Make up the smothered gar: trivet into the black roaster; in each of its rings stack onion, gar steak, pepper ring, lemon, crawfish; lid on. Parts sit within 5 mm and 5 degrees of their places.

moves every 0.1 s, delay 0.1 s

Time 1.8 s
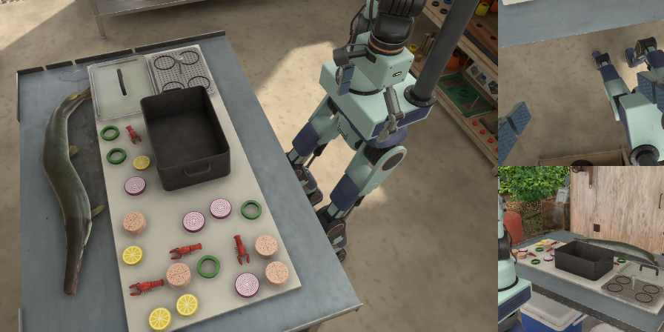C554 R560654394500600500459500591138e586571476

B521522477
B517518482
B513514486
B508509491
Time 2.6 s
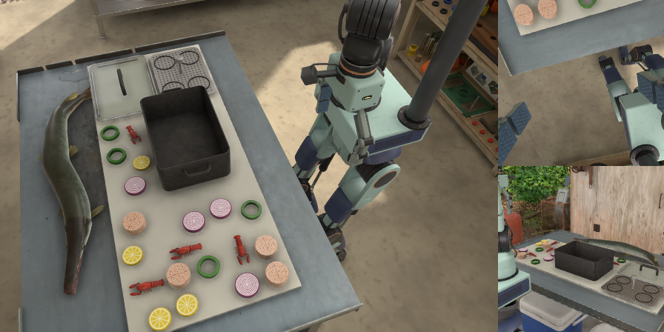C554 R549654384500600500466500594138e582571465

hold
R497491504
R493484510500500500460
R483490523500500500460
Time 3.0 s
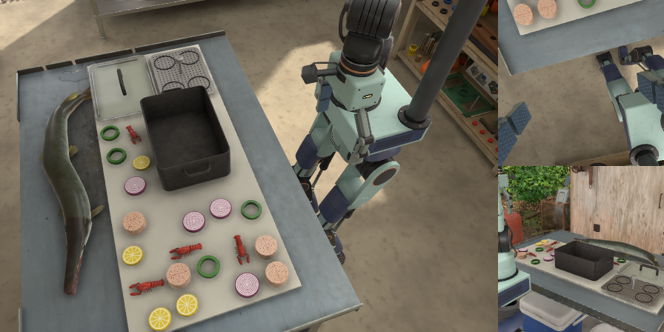C554 R548652385500600500466500594138e582571466

R473502535500500500460
R468511542500500500460
R467515543500500500460
R467516543501500500460
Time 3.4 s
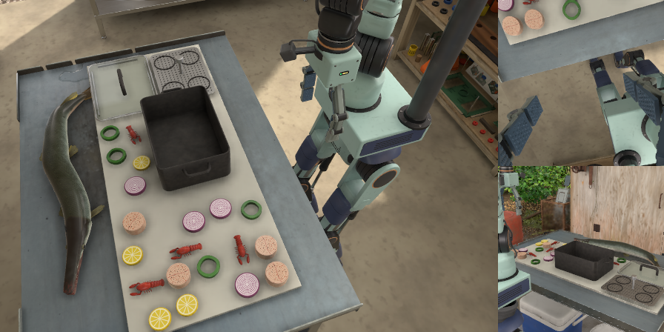C554 R537653400500600499466501594098e586572474

R468516542501500500461
R468517541
R468517542
R468517542
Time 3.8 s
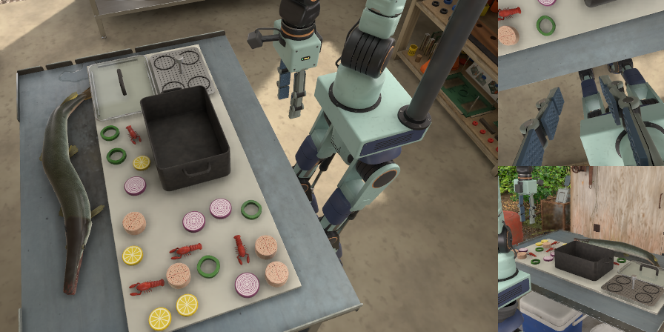C554 R523661418501600499466501594052e587573475

R467517542
R467517542501501501500
R467516542
R467516542
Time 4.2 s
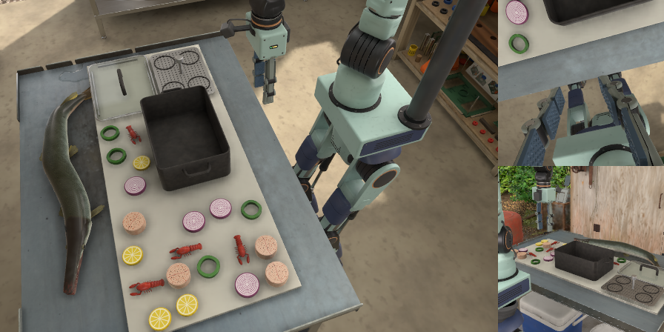C554 R508668437501600499467501594052e584572472

R467516542
R467516541
R467517542
R467517541
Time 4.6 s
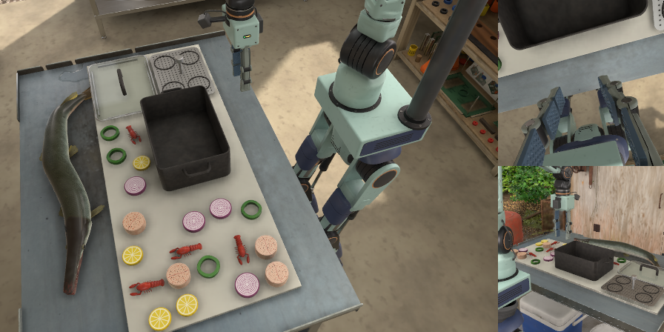C554 R494675455501600500467501594052e573571463

R466516542
R466516541e456509474
R466516542
R466516542
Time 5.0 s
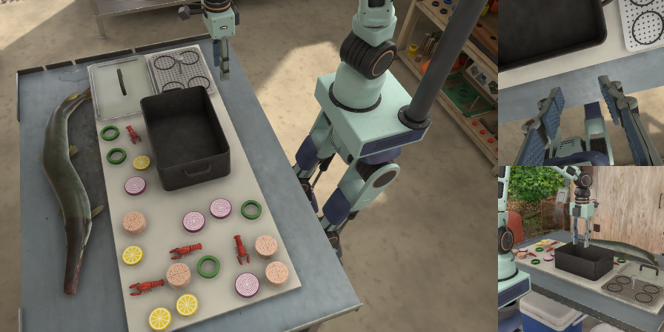C554 R480682473501600500467501594052e554575452

R466517543500501501500
R466517542
R466516541
R466516541
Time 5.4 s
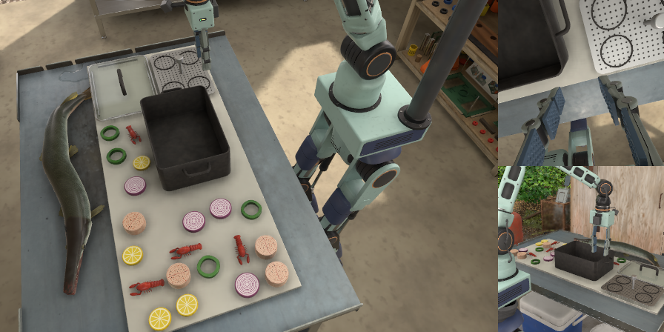C554 R466689492501600499467501595052e533585453

R466516541
R466517541
R467516540e465531521
R473513533
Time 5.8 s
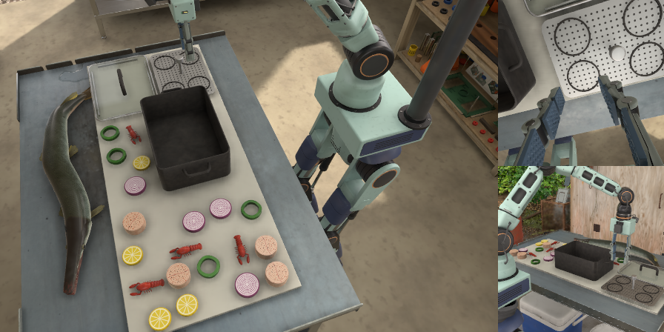C554 R452697510501600499467501595052e516598462

R480510523
R489505512
R496502503
R499500499501500501500
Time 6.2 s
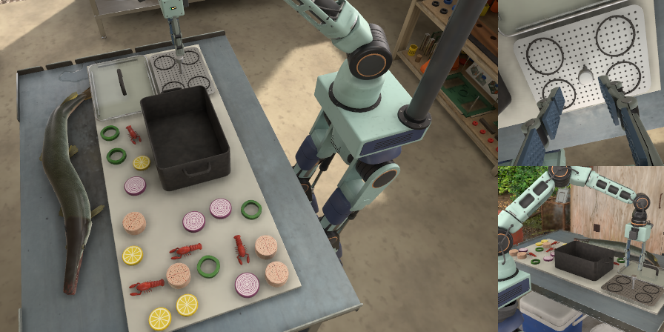C554 R445700519501600499467501595052e511603467

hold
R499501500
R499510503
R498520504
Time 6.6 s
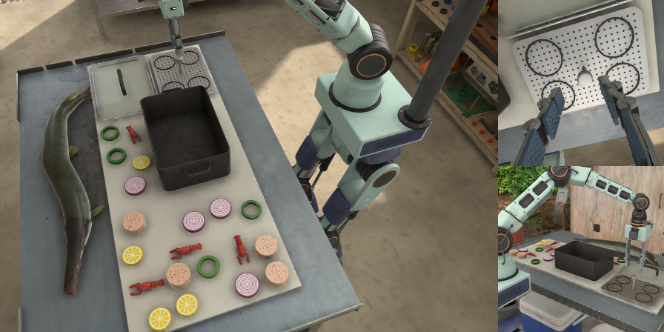C554 R445701519500600500467500595052e510604467

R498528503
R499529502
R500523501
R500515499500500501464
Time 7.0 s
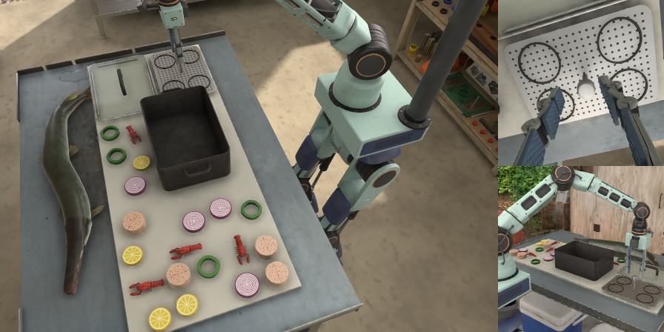C554 R445712521500600500467500595052e507608469

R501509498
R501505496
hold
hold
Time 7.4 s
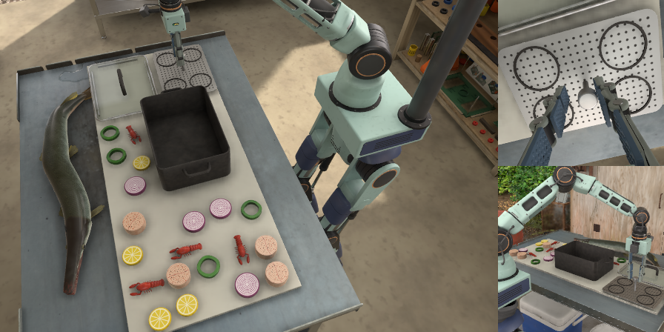C554 R445715522500600501467499595026e507609469

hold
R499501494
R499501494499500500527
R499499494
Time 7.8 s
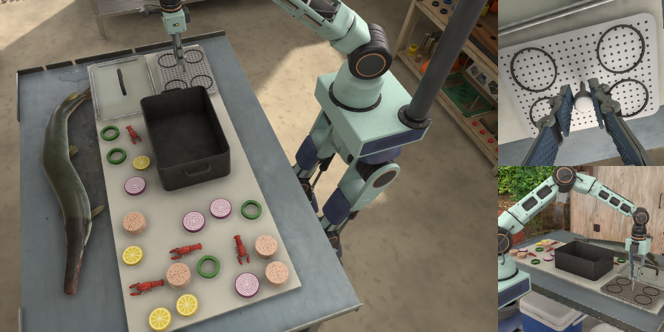C554 R445715522500600501467499595025e507609469

R500496495
R500488498
R500480501
R500476501
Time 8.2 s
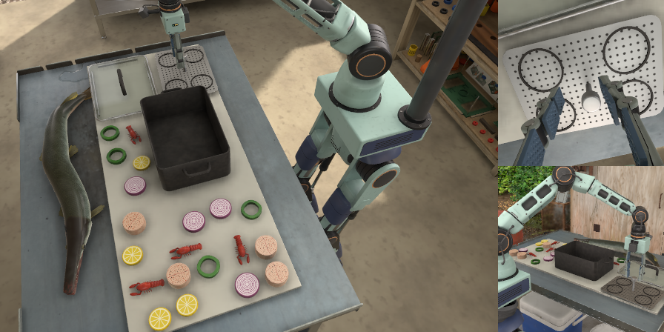C554 R445712520500600501467499595052e508607468

R500477500
R500486500
hold
hold
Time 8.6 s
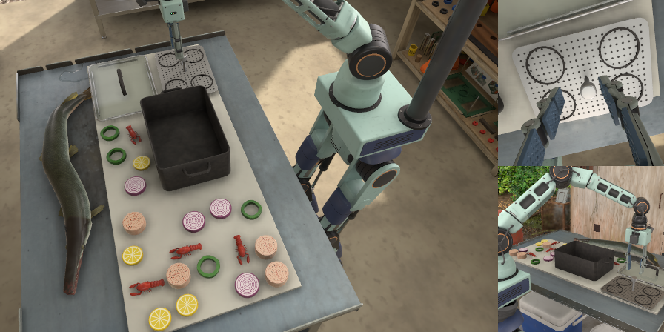C554 R445704520500600501467499594052e510604468

hold
R506505506e499502501
R510510511e499503503
R508519509e496506504
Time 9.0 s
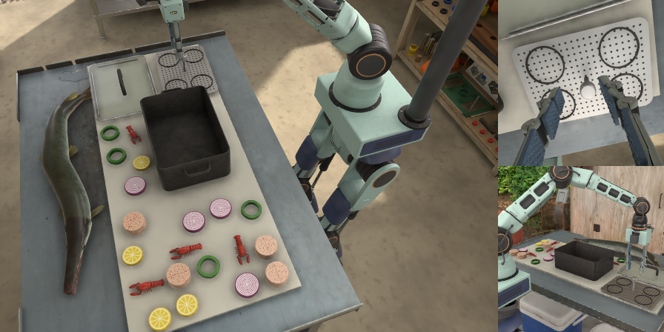C554 R446706522500600501467499595052e510605469

R504524504
R501521500
R500514499500500499464
R500506500
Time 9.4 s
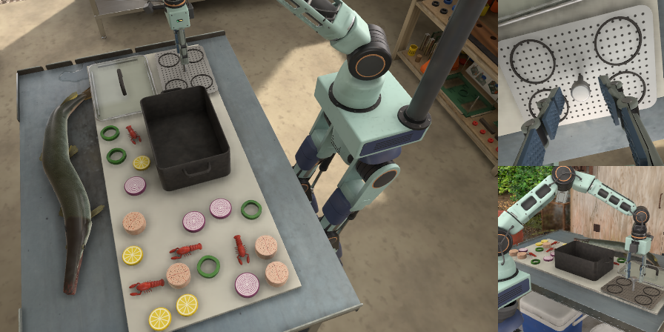C554 R448714524500600500467500595052e508608470

R500503500
hold
hold
R500489499
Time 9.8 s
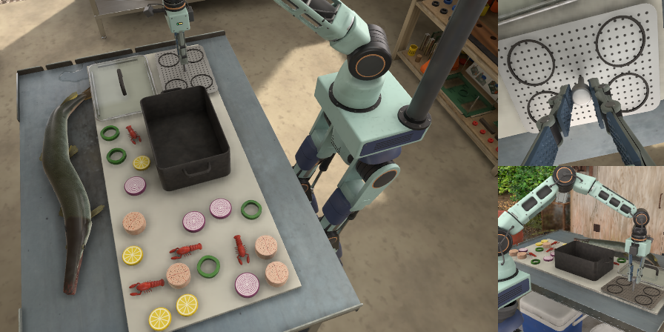C554 R448715524500600500467500595025e507609470

R500477498
R500459495500500501500
R502447490
R502443485
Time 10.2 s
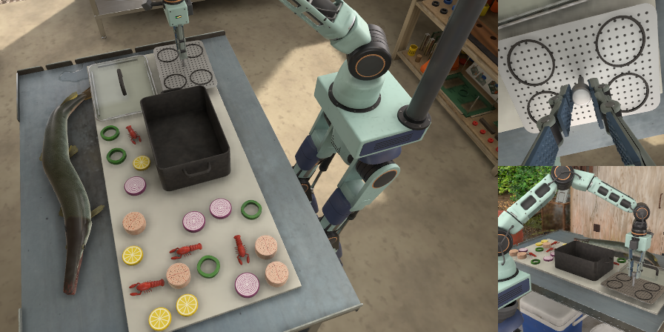C554 R448704522500600500467500594025e513602468

R503448480
R503461467e518481479
R505475456
R506488447500499500500
